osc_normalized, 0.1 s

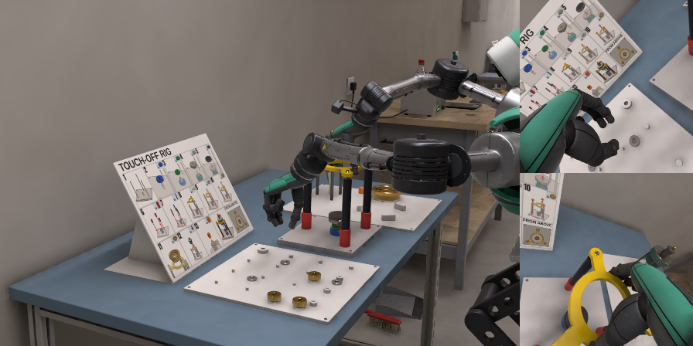R 523 5 195, 3 4 -100, 83 -56 0, 96, tips 15 -17 120, 22 110 122, 4 106 125, -12 103 122, -28 101 104. L 562 254 106, 0 0 -100, -98 17 0, 25, tips 15 -27 124, 24 -66 126, 6 -67 126, -10 -40 66, -22 -39 60. Base. Camera -87 1592 587, 46 -86 -24, -88 -47 1

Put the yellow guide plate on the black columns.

[-0.003, 0.003, -0.015, 0.000, 0.000, 0.000, -0.97, 0.000, 0.000, 0.000, -0.011, -0.008, 0.003, 0.000, 0.000, 0.000, 0.000, 0.000, 0.000, 0.000, 0.000, 0.000, 0.000, 0.000, 0.000, 0.000, 0.000, 0.000, 0.47, 0.000, 0.000, 0.000, 0.000, 0.000, 0.000, 0.000, 0.000, 0.000, 0.000, 0.000, 0.000, 0.000, 0.000, 0.000, 0.000, 0.000, 0.000]
